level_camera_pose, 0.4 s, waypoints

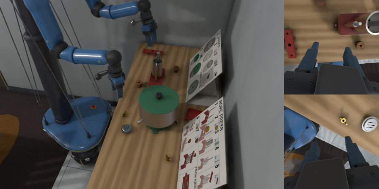R -132 930 943, 0 100 0, 50 0 -87, 58. L 61 851 1295, 23 97 -11, -42 0 -91, 56. Base. Camera 1083, 0 71 70, 100 0 0
R467732486500600500550500413058 L515713574523597489458500409056 B500500500

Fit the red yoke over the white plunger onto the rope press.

L516736607508600498471500404056
